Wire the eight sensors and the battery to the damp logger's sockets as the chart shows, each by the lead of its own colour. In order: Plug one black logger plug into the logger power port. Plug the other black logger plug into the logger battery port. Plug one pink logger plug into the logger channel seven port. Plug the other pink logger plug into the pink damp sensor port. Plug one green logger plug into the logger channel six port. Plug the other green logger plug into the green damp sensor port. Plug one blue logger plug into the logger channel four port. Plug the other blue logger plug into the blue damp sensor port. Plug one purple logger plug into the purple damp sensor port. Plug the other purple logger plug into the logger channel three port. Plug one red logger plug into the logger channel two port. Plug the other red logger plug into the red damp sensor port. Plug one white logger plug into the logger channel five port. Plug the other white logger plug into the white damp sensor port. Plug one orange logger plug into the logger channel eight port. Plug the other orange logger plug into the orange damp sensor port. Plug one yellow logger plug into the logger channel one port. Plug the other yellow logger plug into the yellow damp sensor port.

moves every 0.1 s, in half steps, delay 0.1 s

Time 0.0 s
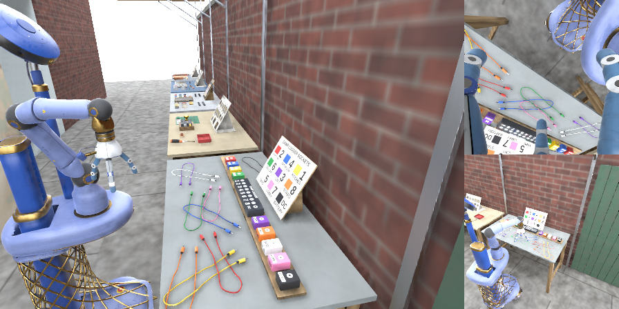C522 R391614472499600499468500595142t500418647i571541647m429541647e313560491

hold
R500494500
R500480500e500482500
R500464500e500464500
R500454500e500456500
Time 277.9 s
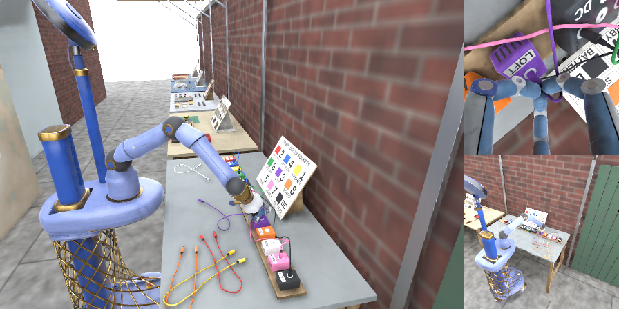C522 R529677504546579542559438551002t500490629i511503635m494502633e443579510

R500520500
hold
hold
R502510502
R502502502i478489481
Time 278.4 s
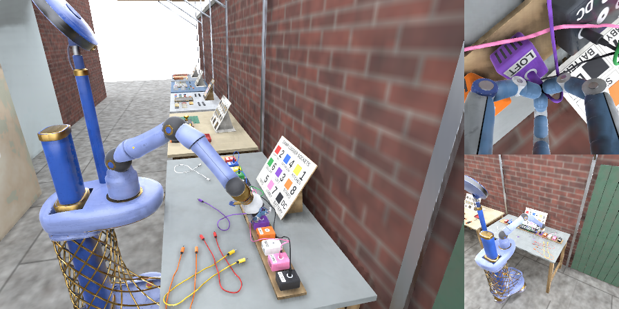C522 R529677504546579542559438551002t500490629i511504635m494502632e443579510

R502502502t500505498i483492486m514494489
R502502502t500499501i494499494m502501496
Rt500495503i502504498m494505500
Rt500494504i503504498m492506500
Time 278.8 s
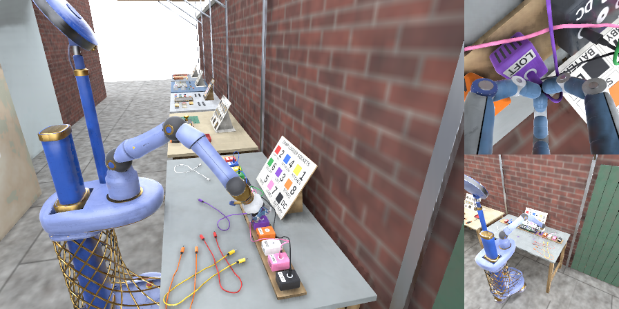C522 R529677505545579541560439552003t500490629i511504634m493502632e443579510

Rt500493504i503504498m493507501
Rt500494504m496503500
Rt500494504i501501500m499501500
Rt500491504i503501500m498501500
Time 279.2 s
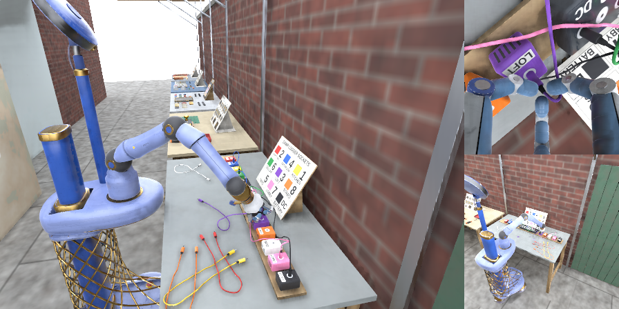C522 R529677505546579541560439552015t500486631i514508632m486508632e443579510

Rt500488505i504502501m496502501
Rt500492502
Rt500500499m498501500
R500498500t500503498i502501500
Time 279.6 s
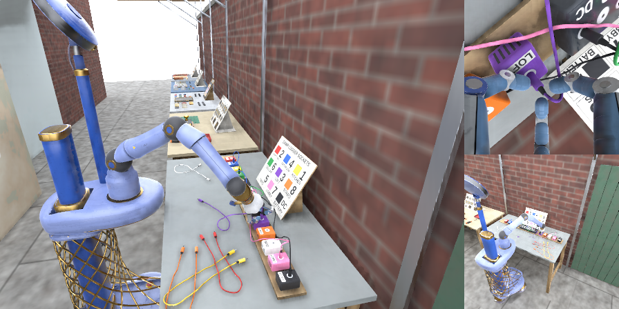C522 R529677505545579541560439552026t500476634i517510632m483510633e443579510

R498492498
R494484497t500502499
R489470496500498500500
R482456497500496502500
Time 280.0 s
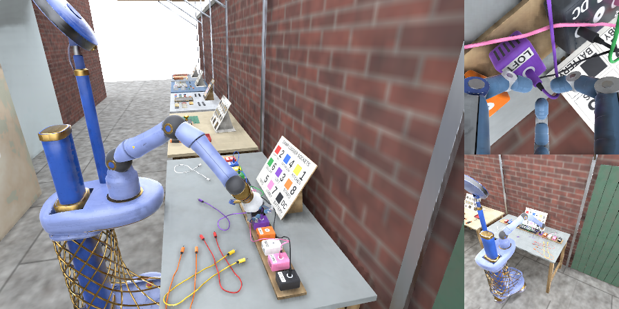C522 R528673504545579542559438552025t500479633i518510632m483510633e442577510

R469442502498492508500
R455434512495486513500
R442432527495478517500
R429438541493472523500
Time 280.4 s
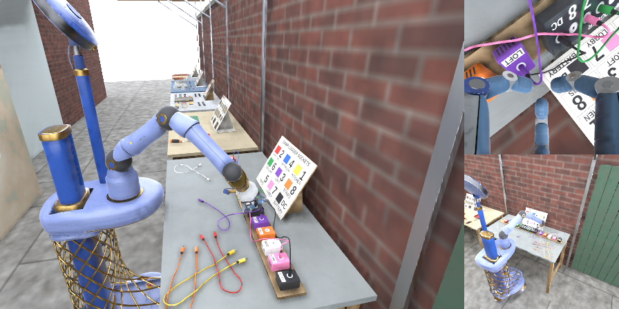C522 R518660507535583543559445559025t500479633i518510632m482510633e436567514

R421450552495468527500
R417464563495466527500
R417482570497466528500e483476544
R416496576499466528500
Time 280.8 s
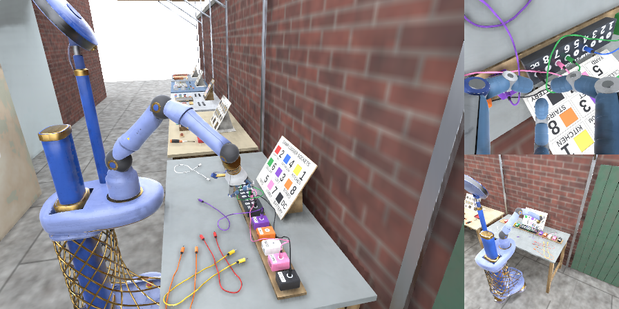C522 R500652519509589545552458574025t500479633i518511632m482510633e430559523

R418512578499468528500
R420526576499468526500
R424540575501468527500
R429554574501470527500
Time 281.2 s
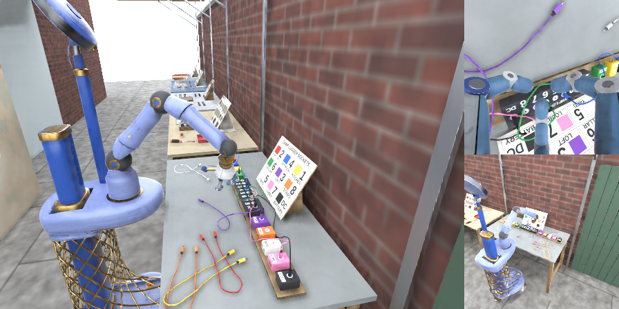C522 R482657536482588543541467585025t500479633i518511632m482510633e429558530

R434564567502474523500
R442570558502478519500
R449574551503482517500
R459572541502486513500e532536526
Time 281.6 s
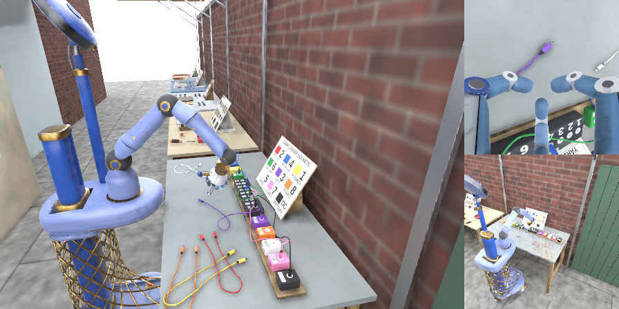C522 R469672549462583540530471591025t500479633i518511632m482510633e435564535

R468562530501492506500
R476548520
R486532511500500500500
R493518507
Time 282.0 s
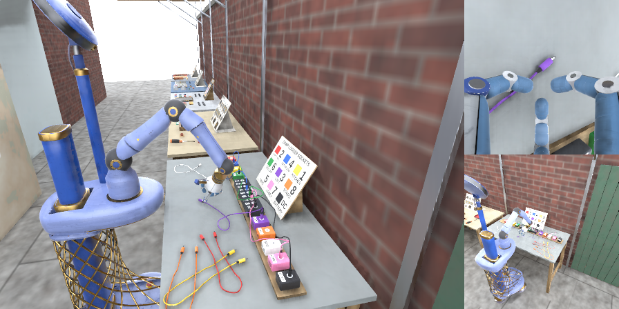C522 R463683554457582539528471592025t500479633i518511632m482510633e439569538

R497508504
hold
hold
R493508507
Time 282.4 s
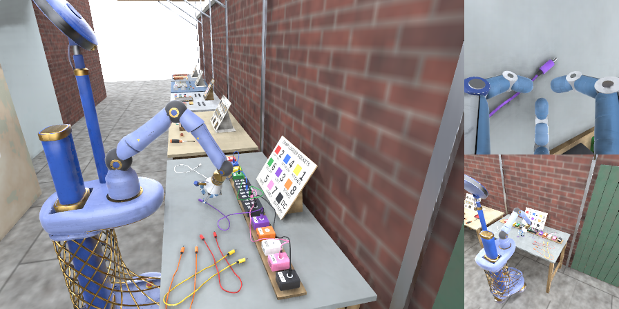C522 R463684554458582539528471592025t500479633i518511632m482510633e439569539

R483518513
R478528520
R477534522
R483532515
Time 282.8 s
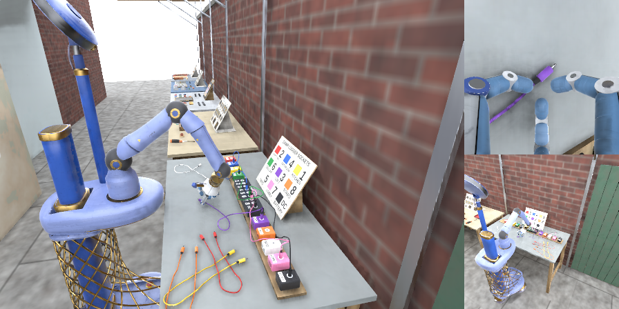C522 R458690558457582539528471592025t500479633i518511632m482510633e440571540

R488526508500502500500
R495518503
R500512502t500503500i498499500m502499500
R500512502t500504501i496498500m504497500
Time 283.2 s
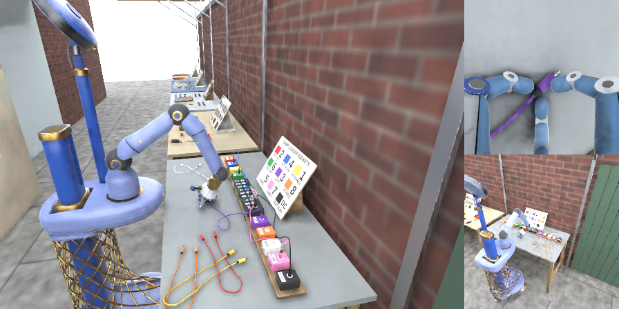C522 R457693559458582539529472592024t500481632i518510632m483510632e442573540

R500512502t500504501
R501512504t500504501i496498500m504497500
Rt500504501i496498500m504497500
Rt500503501i496497500
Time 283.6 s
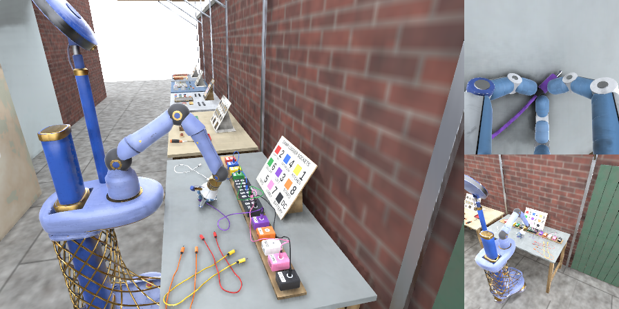C522 R457694558458583538529473592013t500486632i513508633m488508632e442573541

Rt500504501i498499500m503497500
Rt500504500i500500501m503497500
Rt500504500m504497500
R497506504t500501499i497499498m502498498
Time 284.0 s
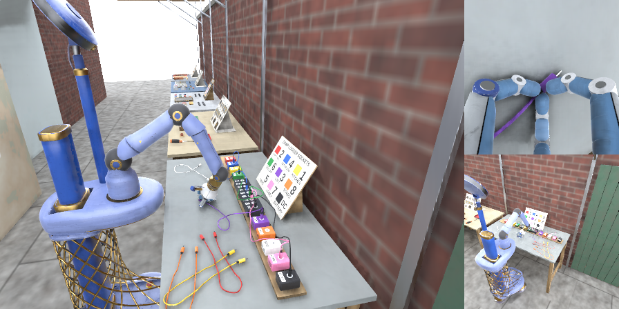C522 R457694559458582539529472592008t500490633i514507632m491507633e442573540

R497500504t500503498i494497497m504496496
R497488504
R498476502
R500460498t500504498i497498499m505496497
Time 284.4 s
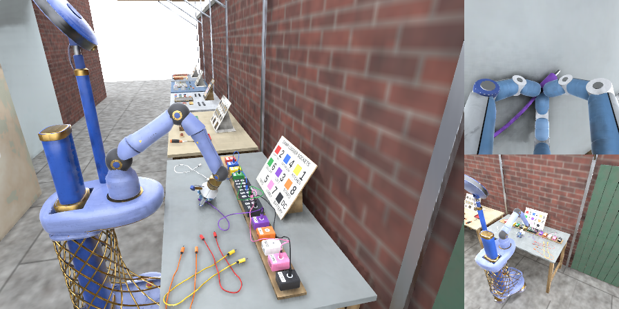C522 R457691559458582539529471591005t500490632i510505630m491506632e440571540

R500450498t500504497i497498499m506496496e475470505
R500456500t500505497i496498498m507495495
R500468502t500506496i496498498m508495494
R500484500t500507496i496498498m508494494
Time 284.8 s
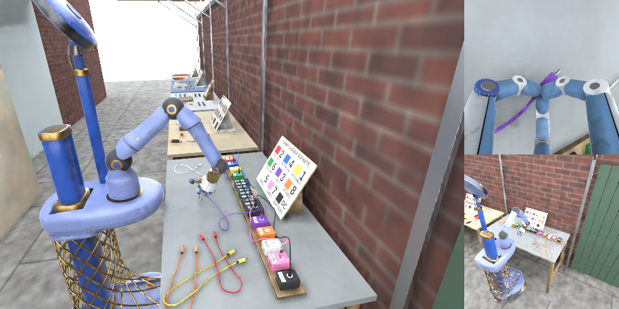C522 R457683559458582539529471591002t500490632i507504629m492506633e436566541

Rm509493493
R500500500t500507495i496497497m510492492
Rt500508495i495497497
R500498500t500509494i494497496m511491491
R498488500499498496500
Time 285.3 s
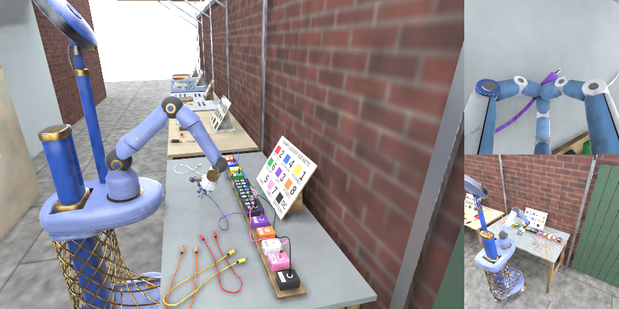C522 R457682559458582539529471591001t500491632i506503629m492507633e435565541

R498474500498498491500t500510493i493496495m513490489
R498454502495498483500
R499436506493496474500
R502426509489494463500
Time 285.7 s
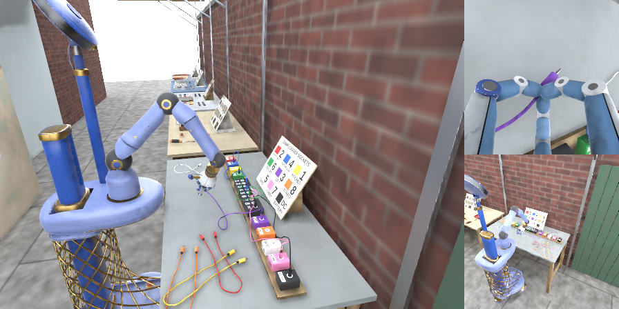C522 R457675559466587536524471593001t500492633i506504629m493507633e425555541

R508422510484492456500t500511493i492495494m514489488
R520428514481490451500t500510493m513490489
R530442516479490449500t500512492i491494493m515489487
R541458518477490449500t500513491i489493491m517488485
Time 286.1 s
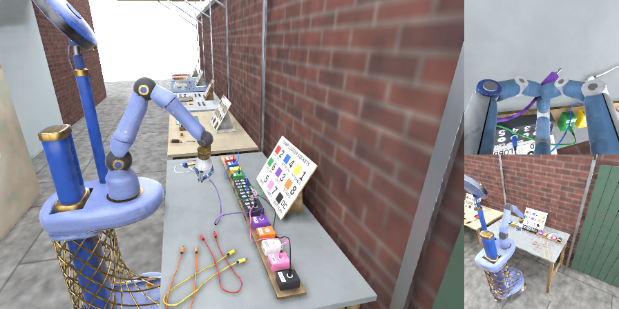C522 R461659561495597524509477597001t500492633i506504630m493507634e402542541

R549468522475490448500t500512491i490494492m515489486
R560482526471490450500t500513490i489493490m517487484
R568494527469490449500t500514489i487492489m518487482
R578510527469490451500
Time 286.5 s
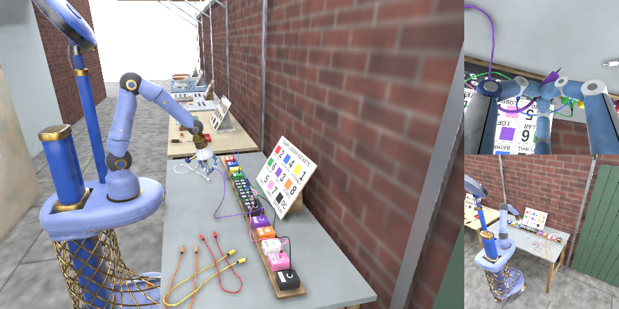C522 R474653566531595506495495600000t500492633i506504630m493507634e395541546

R584522530467492451500e501544643
R588532531466494453500e492580690
R592534532468494455500e485618705
R590538528472494464500
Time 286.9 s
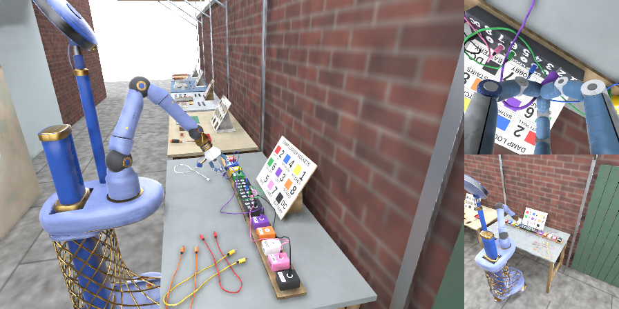C522 R492658572560579489491520598000t500492633i506504630m493507634e396556579

R585542523477496471500t500514489
R568540515485498481500
R551532510492500488500
R534522504495500493500
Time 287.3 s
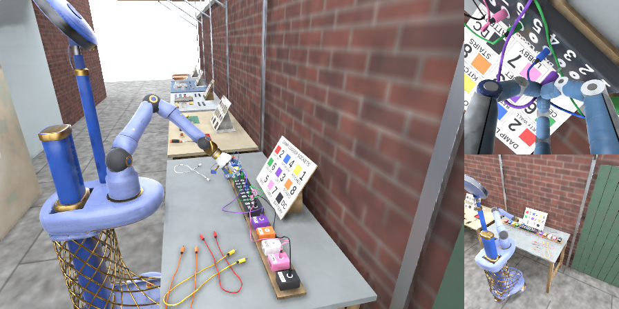C522 R509666576573566481493534594000t500492633i506504630m493507634e400577597

R522516502
R510508500t500513490i489493490m517488484
Rt500511492i491495493m514489487
hold
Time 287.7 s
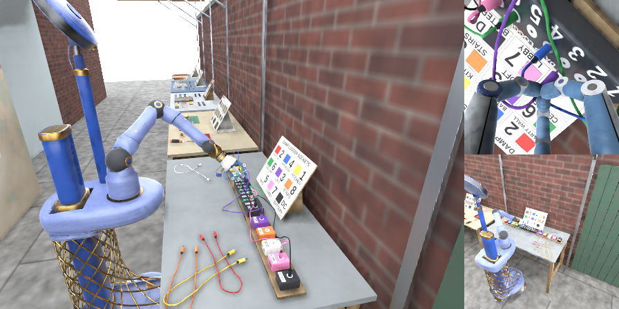C522 R513669577574564480494536593000t500492633i506504630m493507634e401581599

hold
R502502498502500498500
R504504499503500494500
R502508498503500494500
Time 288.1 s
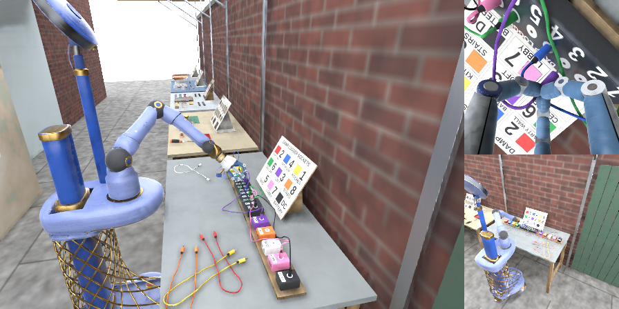C522 R514669577575563481495535594000t500492633i506504630m493507634e401582600

R502512498503500496500
R502512498
R500512500
R498510502
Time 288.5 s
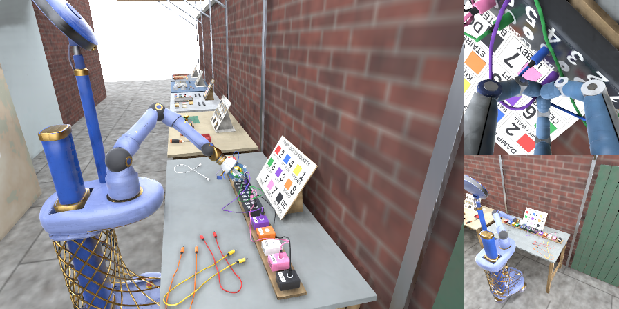C522 R514671577577562481495534594000t500492633i506504630m493507634e401585602

R500508500
R500508500
R500508500t500512491i490494492m515488486
Rt500514490i488493490m517487484
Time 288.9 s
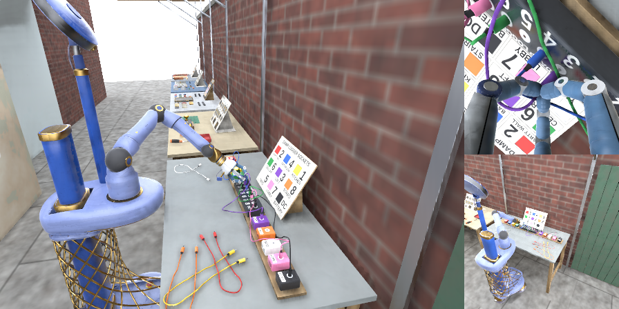C522 R514673577577562481496534594000t500492633i505504630m493507634e401587602

Rt500515489i487492489m519487482
Rt500515488i487492488
hold
hold
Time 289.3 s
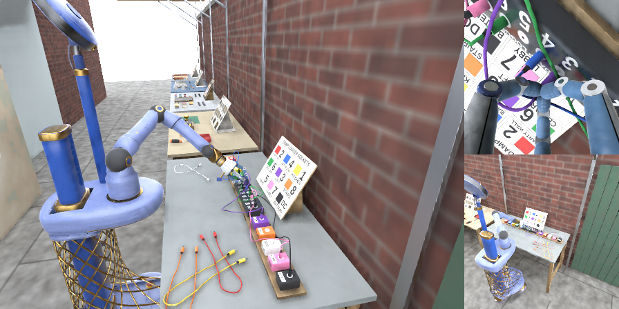C522 R514673577577562481495534594000t500492634i505504630m493507634e401587603

R500504500
R500506500
R500510500
R500516500
R500520500
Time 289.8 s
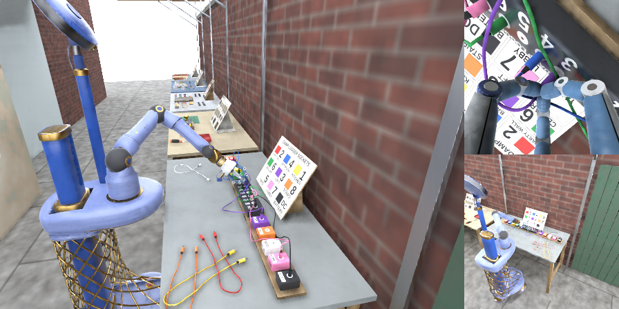C522 R514674577577561482496534594000t500492634i505504630m493507634e401588603

R500522502
R502520500
R500518500
hold
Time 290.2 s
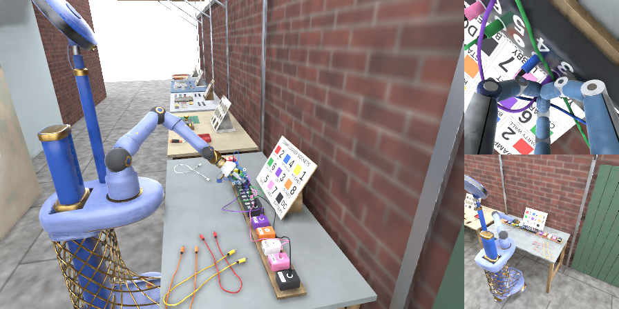C522 R514675577577561482496534594000t500492633i505504630m493507634e401590604

R502518500
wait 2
R500508500
R500500500t500515489i487492489m519487482
R500498500t500510492i492495493m513490487
